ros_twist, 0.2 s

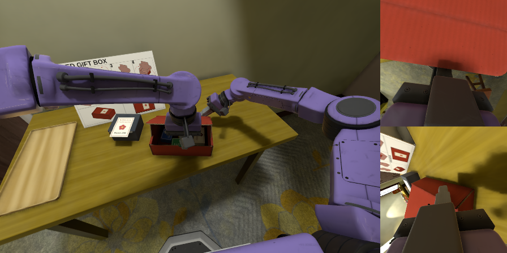R 627 -148 72, 14 69 -71, -14 -69 -71, 0. L 408 -41 168, 0 -1 -100, -18 -98 1, 0. Base. Camera 128 -13 570, 66 -11 -75, -16 -99 0

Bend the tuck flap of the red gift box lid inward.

right_twist: {linear: {x: 0.000, y: 0.000, z: 0.000}, angular: {x: 0.00, y: 0.00, z: 0.00}}
right_gripper: {position: 0.000}
left_twist: {linear: {x: 0.053, y: -0.015, z: -0.052}, angular: {x: 0.00, y: 0.00, z: 0.00}}
left_gripper: {position: 0.000}
cmd_vel: {linear: {x: 0.000, y: 0.000}, angular: {z: 0.00}}
